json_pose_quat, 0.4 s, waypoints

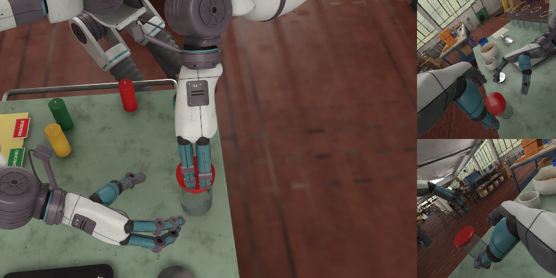R 541 -504 120, 19 86 -47, 98 -21 0, 104, tips 21 -4 153, 30 120 155, 6 120 154. L 557 -411 206, -1 0 -100, -71 71 0, 106, tips 22 5 153, 30 -122 155, 6 -121 155. Camera 833 -713 845, -35 44 -83, 77 63 1
{"right": {"position": [0.541, -0.504, 0.120], "rotation": [0.322, -0.669, -0.538, -0.398], "gripper": 0.104, "thumb": [0.021, -0.004, 0.153], "index": [0.030, 0.120, 0.155], "middle": [0.006, 0.120, 0.154]}, "left": {"position": [0.557, -0.411, 0.206], "rotation": [0.002, 0.383, -0.924, -0.001], "gripper": 0.106, "thumb": [0.022, 0.005, 0.153], "index": [0.030, -0.122, 0.155], "middle": [0.006, -0.121, 0.155]}}

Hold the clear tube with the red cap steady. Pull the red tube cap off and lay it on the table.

{"right": {"position": [0.550, -0.468, 0.090], "gripper": 0.091, "thumb": [0.022, 0.004, 0.153], "index": [0.030, 0.116, 0.155], "middle": [0.006, 0.113, 0.154]}, "left": {"position": [0.560, -0.412, 0.174], "gripper": 0.099, "thumb": [0.021, 0.004, 0.154], "index": [0.030, -0.119, 0.155], "middle": [0.006, -0.119, 0.155]}}
